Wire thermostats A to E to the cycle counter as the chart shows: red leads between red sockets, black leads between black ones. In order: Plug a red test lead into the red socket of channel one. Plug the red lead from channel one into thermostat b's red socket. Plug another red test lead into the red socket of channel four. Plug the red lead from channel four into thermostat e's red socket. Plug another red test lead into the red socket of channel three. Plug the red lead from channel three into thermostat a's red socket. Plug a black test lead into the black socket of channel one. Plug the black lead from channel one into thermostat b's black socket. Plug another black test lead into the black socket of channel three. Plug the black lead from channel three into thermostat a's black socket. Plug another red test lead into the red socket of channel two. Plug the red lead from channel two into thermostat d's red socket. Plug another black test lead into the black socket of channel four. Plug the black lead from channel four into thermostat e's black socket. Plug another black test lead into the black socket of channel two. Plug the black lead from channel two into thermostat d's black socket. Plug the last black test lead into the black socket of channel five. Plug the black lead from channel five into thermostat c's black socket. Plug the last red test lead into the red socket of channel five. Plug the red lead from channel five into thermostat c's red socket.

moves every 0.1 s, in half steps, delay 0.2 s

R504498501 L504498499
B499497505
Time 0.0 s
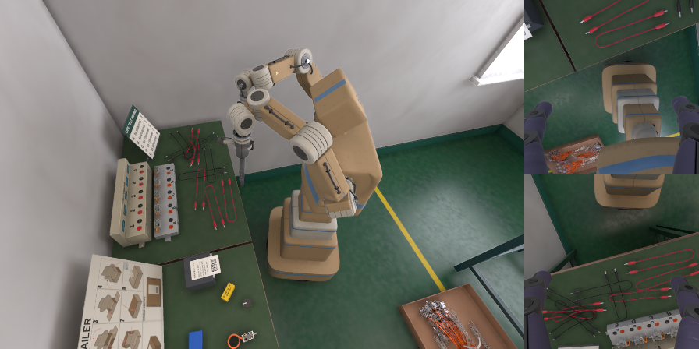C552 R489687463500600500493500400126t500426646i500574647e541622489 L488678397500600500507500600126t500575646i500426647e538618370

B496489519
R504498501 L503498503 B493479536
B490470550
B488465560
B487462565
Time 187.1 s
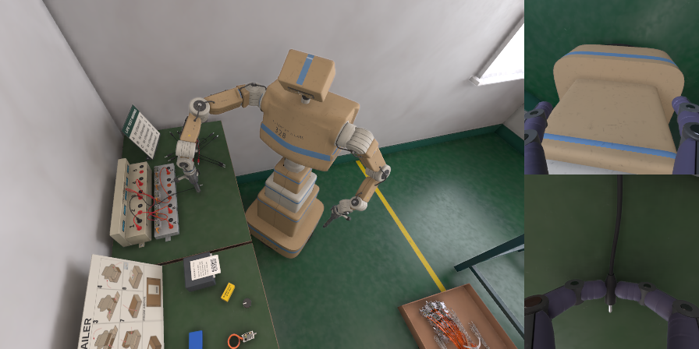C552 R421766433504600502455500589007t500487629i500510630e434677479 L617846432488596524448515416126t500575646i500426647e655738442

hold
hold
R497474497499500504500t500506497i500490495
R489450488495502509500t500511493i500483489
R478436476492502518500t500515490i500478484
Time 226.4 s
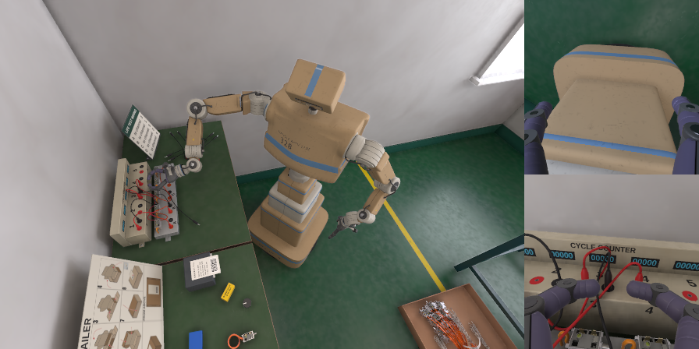C552 R370737420407519467467499594024t500481631i500521632e429685491 L622846414488596524448515416126t500575646i500426647e660738423

R504484501502500494500
hold
R501496503500500500500
hold
R502496501
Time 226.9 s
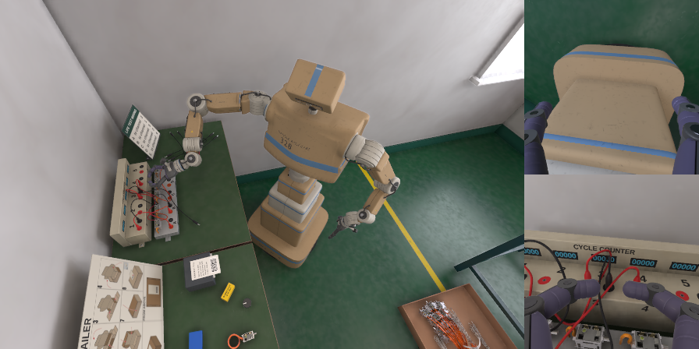C552 R372733420409527467466499594022t500481631i500519631e428685499 L622846414488596524448515416126t500575646i500426647e660738423

R513496487497496497500
R538498454493484489500
R578498410486468479500e500488475
R625498377484452465500e502474461
R676500362487440451500e504462451
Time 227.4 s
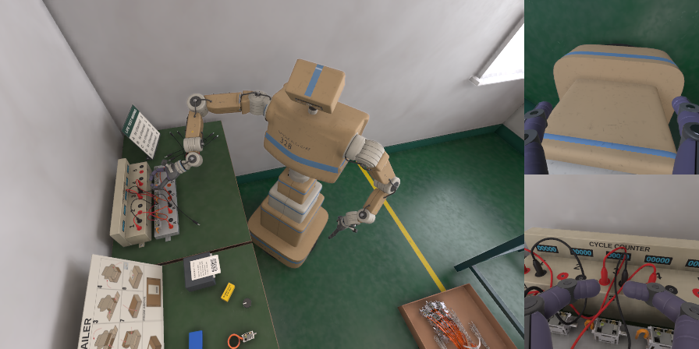C552 R377734413414530459458504591022t500481631i500519631e428685498 L622846414489596524448515416126t500575646i500426647e660738423

R722504377495436439500e508456444
R756508414508434431500e512442437
R766516472528440429500e521432437
R742522538548452438500e527430444
R706526596565466450500e535426446
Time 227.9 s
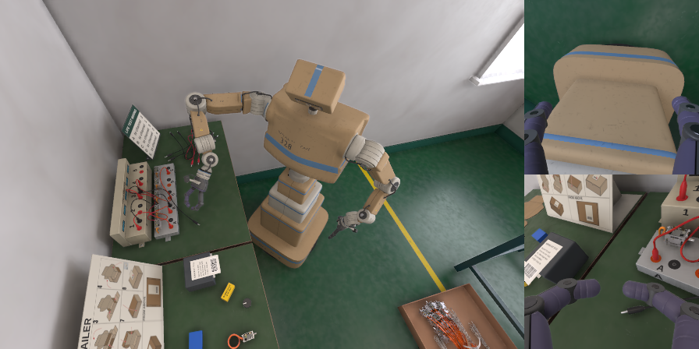C552 R434737383471559425428539558021t500481631i500519631e430674484 L622846414488596524448515416126t500575646i500426647e660738423

R653526637576482466500e539428452
R600518657580496482500e541432459
R550504649573506497500e540440467
R519494633563512508500
R501490599547512511500
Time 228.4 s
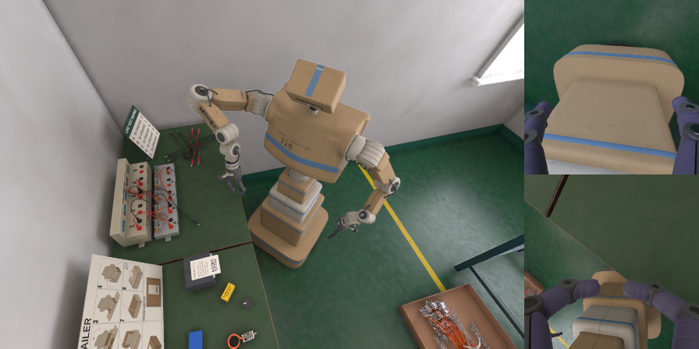C552 R477744414508596471430526567021t500481631i500518631e439655472 L622846414488596524448515416126t500575646i500426647e660738423

R496490562528510509500
R497494528513504504500
hold
hold
hold
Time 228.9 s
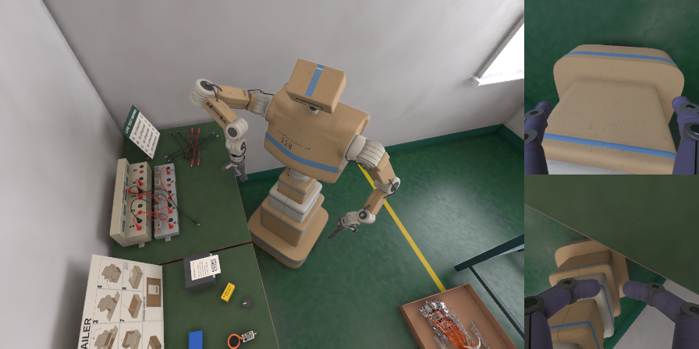C552 R477742432500600499435500576021t500481631i500518631e445647468 L622846414488596524448515416126t500575646i500426647e660738423

hold
R499498504
R499500504
hold
hold
hold
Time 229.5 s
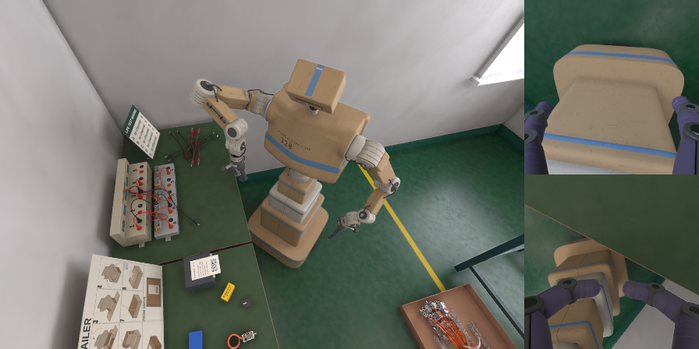C552 R477742433500600500435500576021t500481631i500518631e445647468 L622846414488596524448515416126t500575646i500426647e660738423

R489502496500510500500
R473506491500520500500
R457508484501528498500
R448510479499534497500
R444512477498538499500
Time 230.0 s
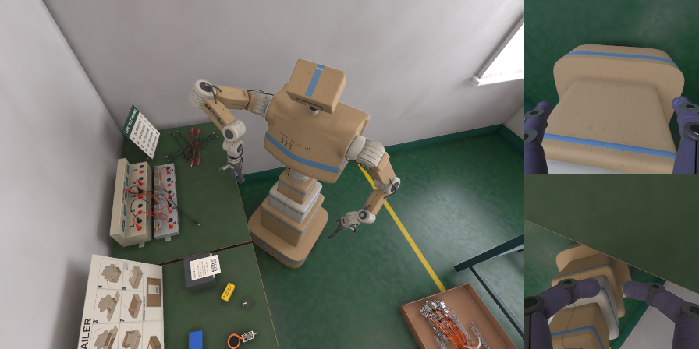C552 R473744431500600500442500582021t500481631i500518631e444648468 L622846414488596524448515416126t500575646i500426647e660738423

R445510475498538499500
R447508476498536499500
R447506476500538500500
R444506477500538500500
R442506477498538499500
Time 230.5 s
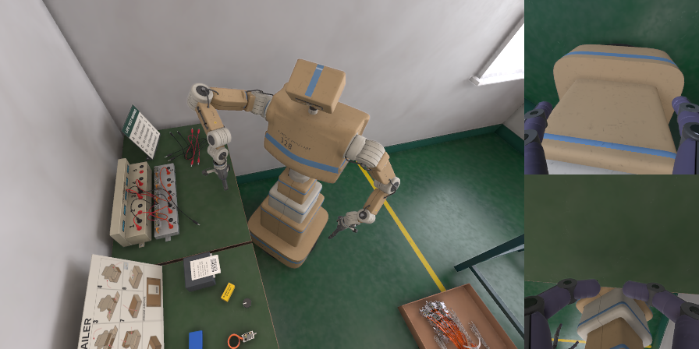C552 R459747424502600499473501596021t500481631i500518631e440654470 L622846414488596524448515416126t500575646i500426647e660738423

R445506475498536499500e501510492
R447506476500536500500e505508485
R445506475500538500500
R443506475500538500500
R445506475500536500500
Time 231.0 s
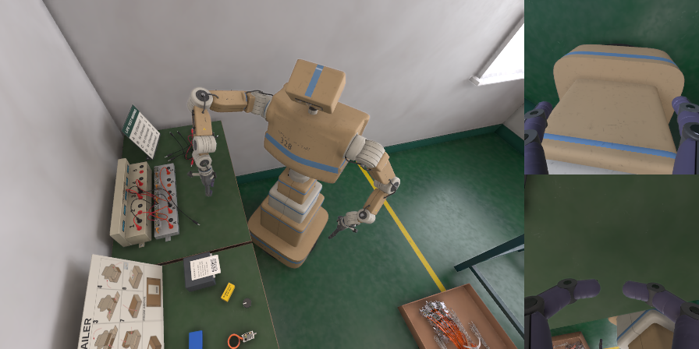C552 R443749417503600499509501600021t500481631i500518631e440657468 L622846414488596524448515416126t500575646i500426647e660738423

R447508476498536499500
R443512475498538499500
R447514476500536500500
R450518479500534500500
R459520482499530502500
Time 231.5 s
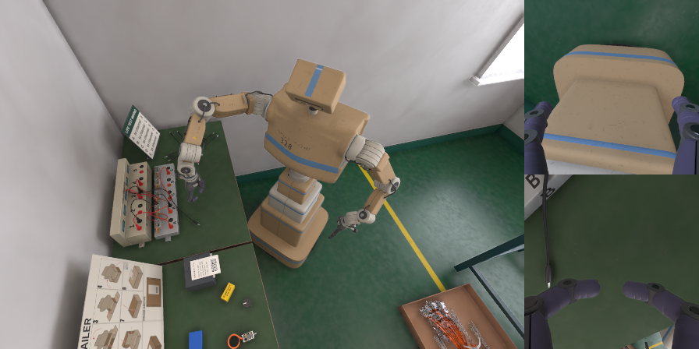C552 R428752410505600498543500590021t500481631i500518631e441663462 L622846414488596524448515416126t500575646i500426647e660738423

R472522489499522502500
R483524494500514500500
R492514499
R499502502499502502500
R501498503
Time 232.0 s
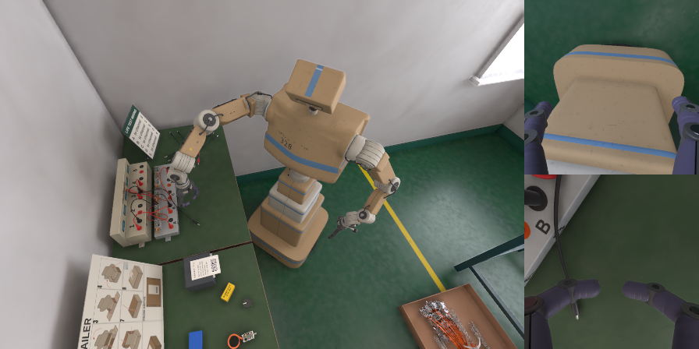C552 R419759406505600498561499579021t500481631i500518631e446673452 L622846414488596524448515416126t500575646i500426647e660738424

hold
B501501500
B506508501
B516519502
R504496495500500500500 B524529503
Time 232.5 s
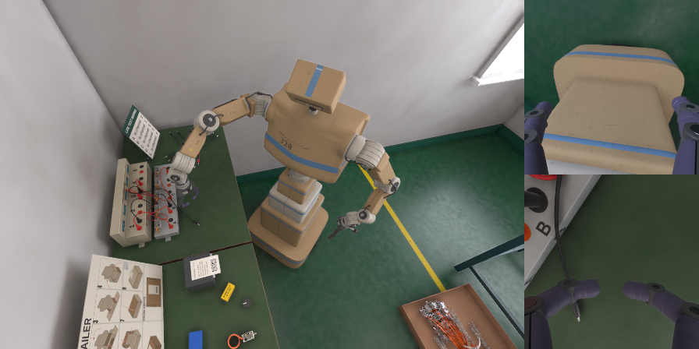C552 R419759405504600497561500579021t500481631i500518631e446672452 L622846413488596524448515416126t500575646i500426647e660738423

R504496493 B528533503
B525529502
B516519502
hold
hold
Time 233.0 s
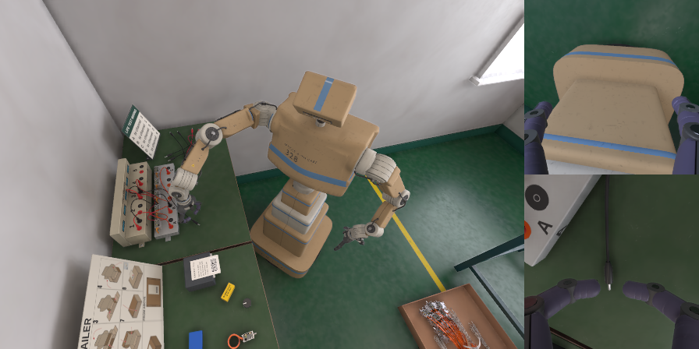C552 R425759384504600498560499580021t500481631i500518631e451673433 L628846394488596524449515415126t500575646i500426647e665738406

hold
hold
R503500497
hold
hold
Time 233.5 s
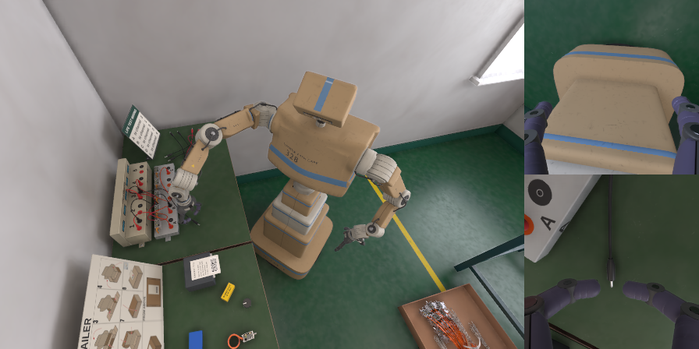C552 R425759384504600497560500580021t500481631i500518631e451672431 L628846394488596524449515415126t500575646i500426647e666738405

R503522503500492500500
R504546501500486500500e508540488
R504552501498490499500e503544491
R501542503498496499500
R501528503
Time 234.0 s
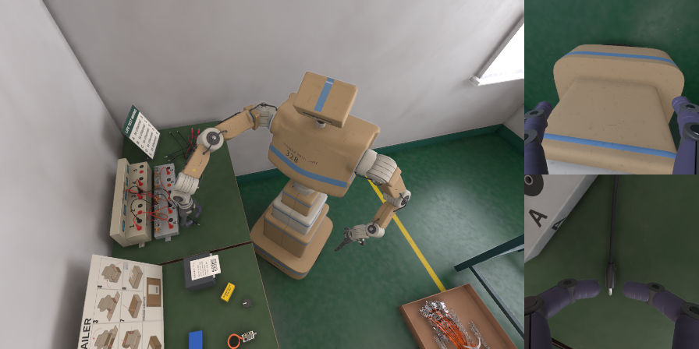C552 R426766384505600498555499583021t500481631i500518631e452676430 L628846394488596524449515415126t500575646i500426647e666738405

R501518503
R501508503
R501502503
hold
hold
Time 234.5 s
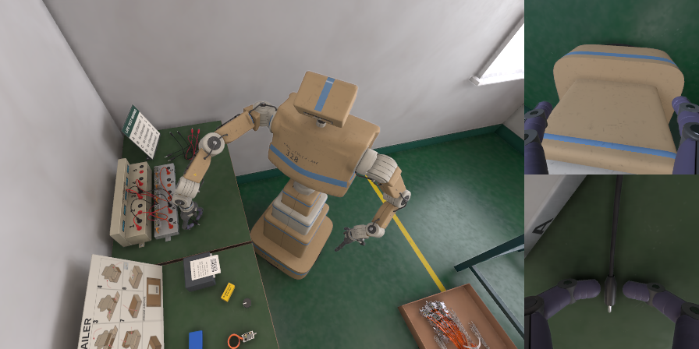C552 R426771384505600497555500584021t500481630i500519630e453682429 L628846394488596524449515415126t500575646i500426647e666738405

R501502503t500503500i500495500
hold
Rt500503500
Rt500503501i500496501
Ri500496501
Rt500503501i500496501
Rt500504500i500495500
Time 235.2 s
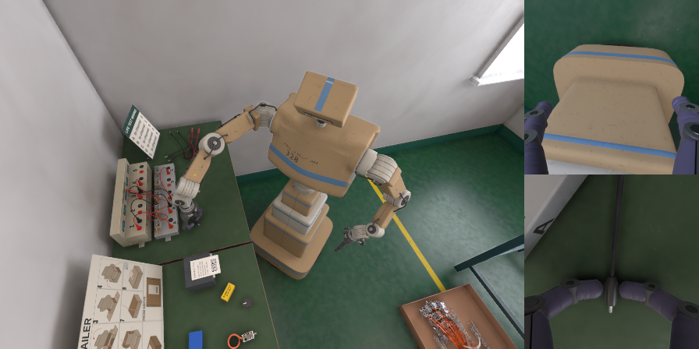C552 R426772384504600497555500584014t500484630i500514630e453682429 L628846394488596524449515415126t500575646i500426647e666738405

Ri500495500
Rt500500499i500499499
Rt500501499i500496498
Rt500503498i500493496
R501502503
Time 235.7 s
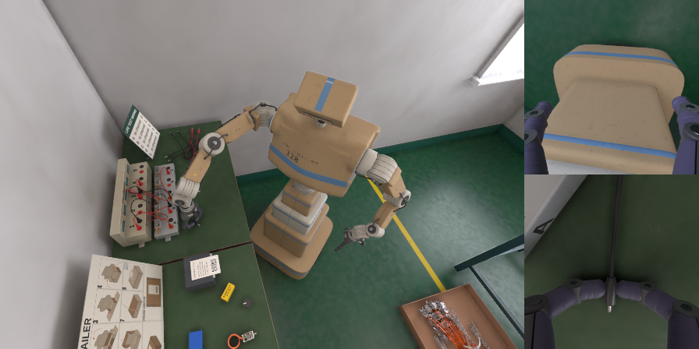C552 R426771384505600497555500584009t500486630i500511631e453682429 L628846394488596524449515415126t500575646i500426647e666738405

Rt500504499i500493497
Rt500504499
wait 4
R503496505
R503486505
R501468503499498504500
R499448502497496508500
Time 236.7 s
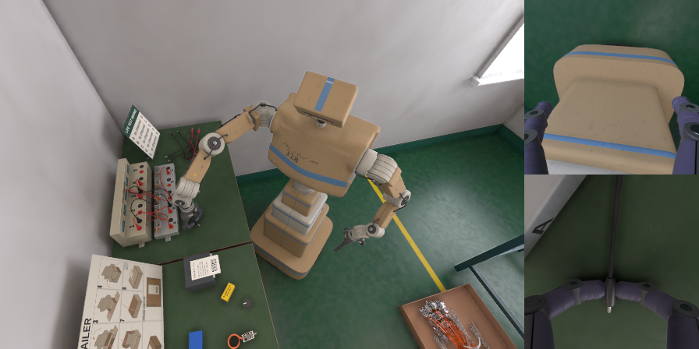C552 R426772384505600497555500584007t500486629i500510629e453682429 L628846394488596524449515415126t500575646i500426647e666738405

R499450504497496508500
R501472504
hold
hold
hold
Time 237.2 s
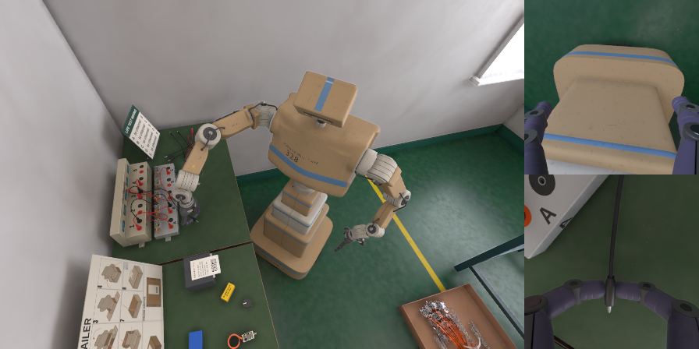C552 R425763384500600496552504585007t500486629i500510630e449674433 L628846394488596524449515415126t500575646i500426647e666738405

R499482502497496508500t500509496i500487493
R495464503495490515500t500513492i500480487
R492454504495486522500t500515491i500478485
R491452503493484527500i500477485
R487458502494484532500i500478485
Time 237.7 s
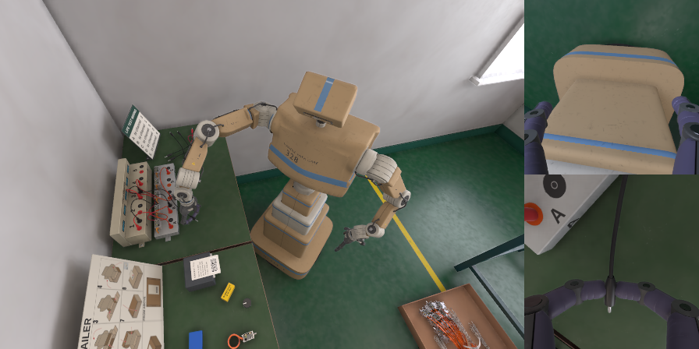C552 R425759384495600494549508587006t500488629i500510630e448671436 L628846394488596524449515415126t500575646i500426647e666738405

R487464500494484532500
R487468500496482532500
R485472501496482530500
R482474503496484530500
R482476503498486533500e498498506
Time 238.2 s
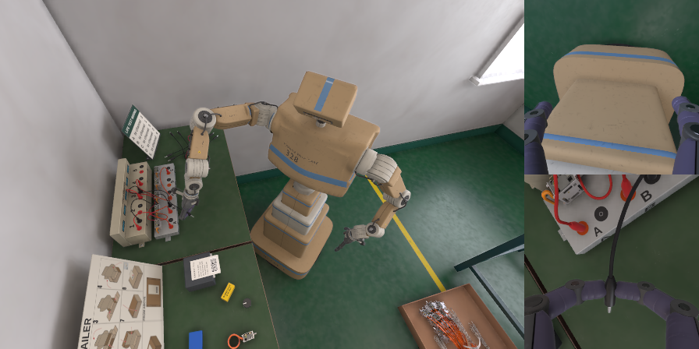C552 R421749384469594486530524592005t500488629i500509630e445662443 L628846394488596524449515415126t500575646i500426647e666738405

R483478501499486534500e499502502
R481482500499486534500e502504494
R478482501501486534500e504500493
R480484502501486534500e506502489
R480484502501486534500e506502487
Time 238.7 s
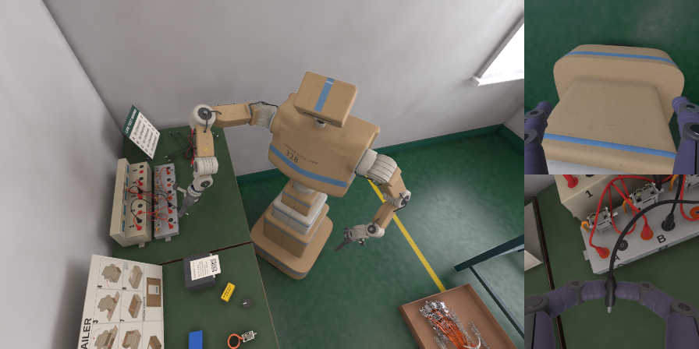C552 R415743383445580478508532594005t500488629i500509630e445661445 L628846394488596524449515415126t500575646i500426647e666738405

R480486502503488535500e511504480
R478488501503490535500
R478490501503490535500
R478490503503492535500
R478492503505492535500
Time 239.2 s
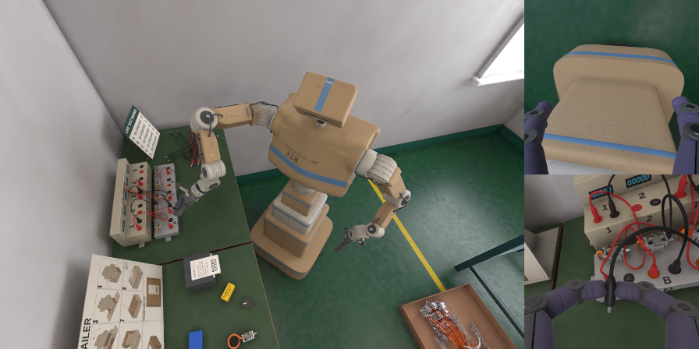C552 R408739383425560472487528595005t500488629i500509630e447661441 L628846394488596524449515415126t500575646i500426647e666738405

R478492501505492535500
R480494502505494535500
R480500502505494535500e507554473
R481506500507496536500e506572483
R482520503507498536500e509584480
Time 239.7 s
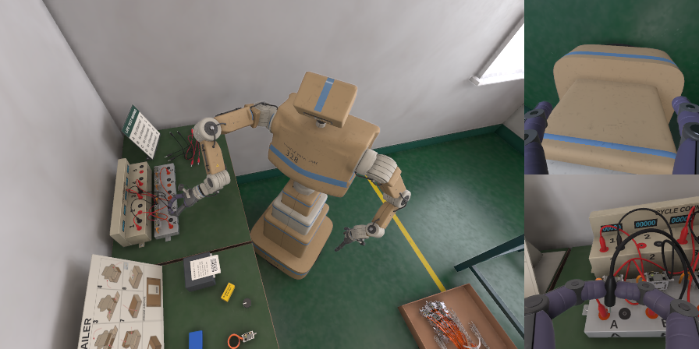C552 R402737383412535468472517595005t500488629i500509630e450668434 L628846394488596524449515415126t500575646i500426647e666738405

R486538504505496535500e519594481
R491554503503496528500e518592491
R495564503503498518500e515580499
R499554504501500509500e509556503
R501538503e506534506
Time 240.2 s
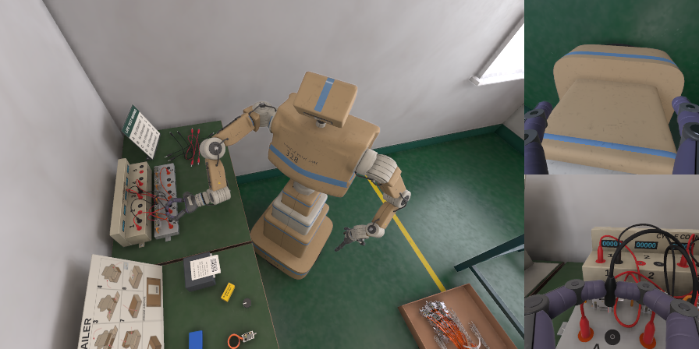C552 R397744382406509466466502594005t500488629i500509630e453690429 L628846394488596524449515415126t500575646i500426647e666738405

R501516503e501510503
Re499502504
R501498503
R501498503500500500500
hold
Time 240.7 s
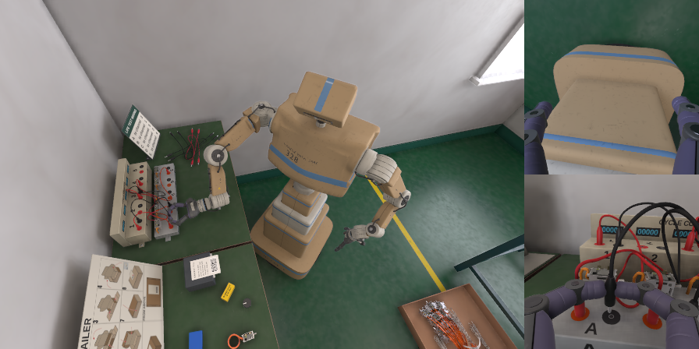C552 R397753382406505466466500594005t500488629i500509630e455698430 L628846394488596524449515415126t500575646i500426647e666738405

hold
R501500504499500504500
R500502506498500506500
R498506506e498510506
R497506503
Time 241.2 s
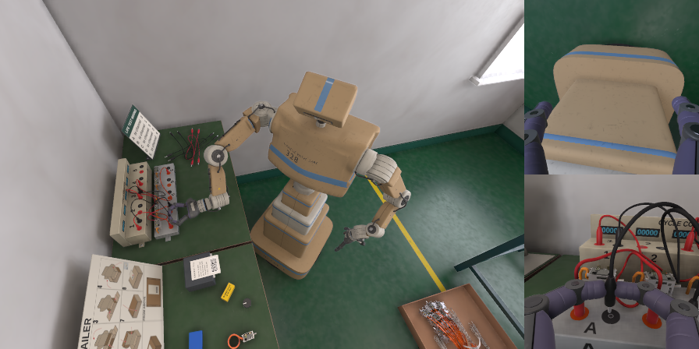C552 R397754383406503466466500594005t500488629i500509630e455699430 L628846394488596524449515415126t500575646i500426647e666738405

R497504503
R497504501
R499504502
R501504503
hold
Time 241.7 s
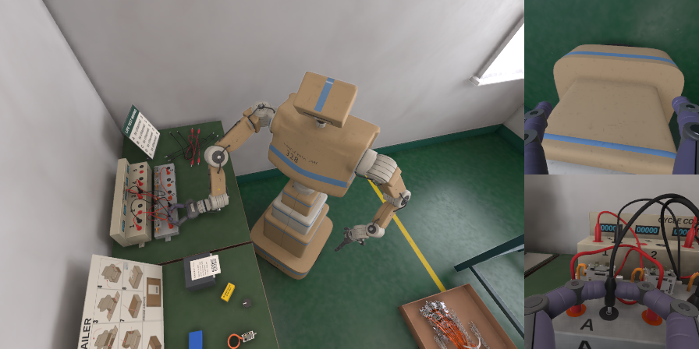C552 R396756383406502466466500594005t500488629i500509630e455701431 L628846394488596524449515415126t500575646i500426647e666738405

R501500503
hold
hold
R501506503
R501514503
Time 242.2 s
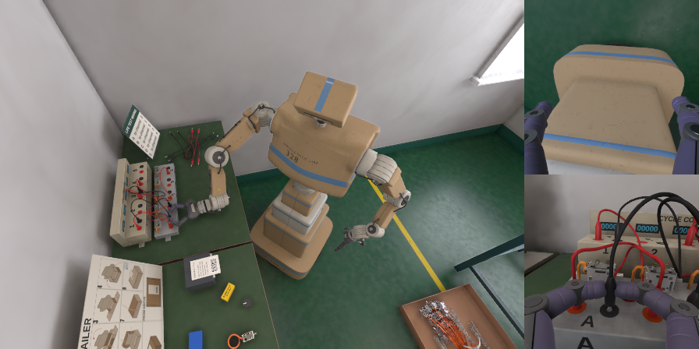C552 R397756383406503466466500594005t500488629i500509630e455701431 L628846394488596524449515415126t500575646i500426647e666738405

R501516503
R499520504
R499522504
R499516504498500499500e506514502
R499516504e500512506
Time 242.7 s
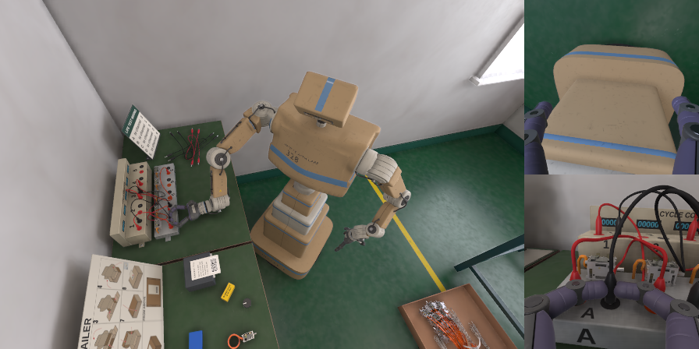C552 R397759383406502466466500594004t500489629i500509630e457704430 L628846394488596524449515415126t500575646i500426647e666738405

R499516504e500510506
R499516504e501508503
Rt500514491i500477483
hold
hold
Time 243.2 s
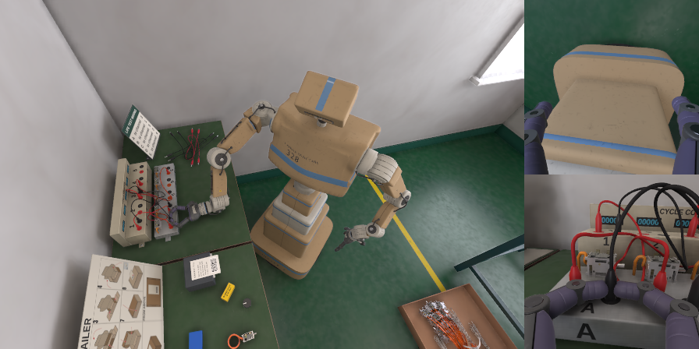C552 R397760383406501466466500594004t500489629i500509630e457705431 L628846394488596524449515415126t500575646i500426647e666738405

R499502504
R499494504
R499492504
hold
hold
Rt500507495i500487492
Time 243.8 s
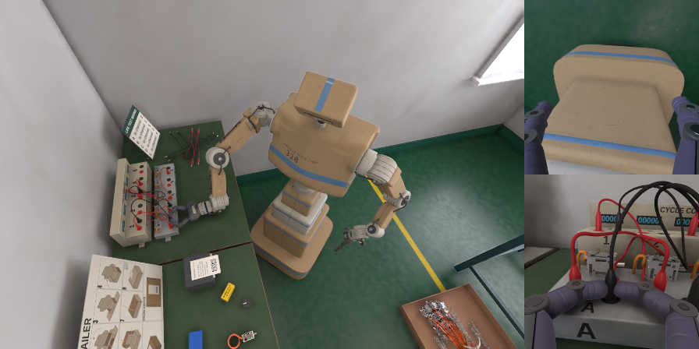C552 R397760383406503466466500594004t500489629i500509631e456704431 L628846394488596524449515415126t500575646i500426647e666738405

Rt500501500i500499500
Rt500498500i500502500
Rt500496500i500504500
R497496501t500490500i500512500
Rt500477500i500527500
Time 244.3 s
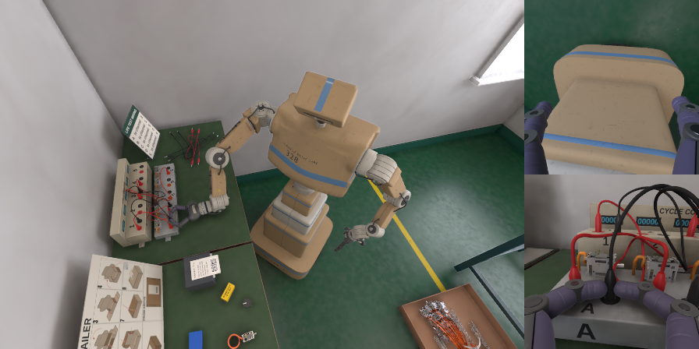C552 R397760383406502466466501594007t500487630i500510631e456704432 L628846394488596524449515415126t500575646i500426647e666738405

Rt500470509i500545515
Rt500461515i500548516
Rt500463515i500547512
Rt500467511i500540503
Ri500540499
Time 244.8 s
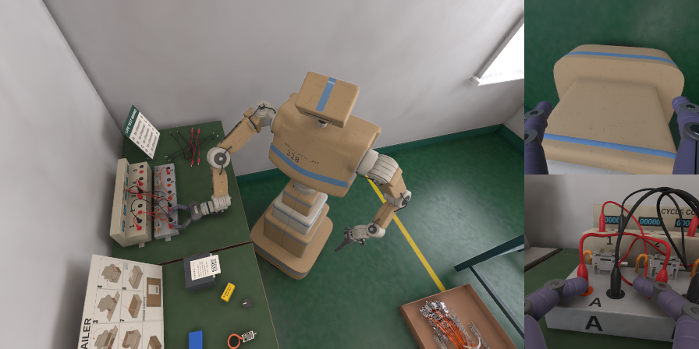C552 R400760383406503465465500594047t500468636i500531643e456704431 L629846394488596524449515415126t500575646i500426647e666738405

R492504497500502500500t500475501i500532493
Rt500472499i500532490
Rt500485495i500529489
Rt500511497i500524493
R490496511t500516499
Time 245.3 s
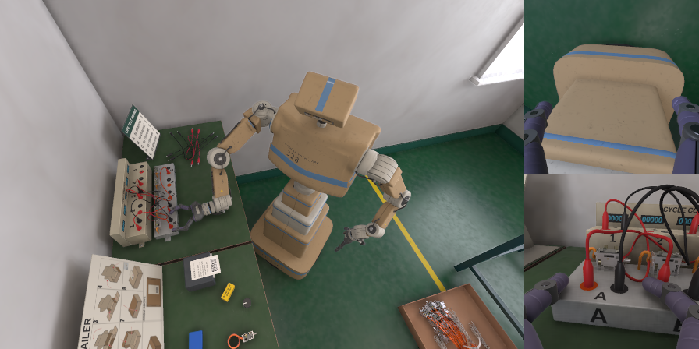C552 R401761382406503465465500594082t500444641i500542641e456705432 L628846394488596524449515415126t500575646i500426647e666738405

R492496510i500520497
R495496509500498500500t500506500i500519499
R496498507i500518500
R496498505t500502499i500516501
R499498504i500515502
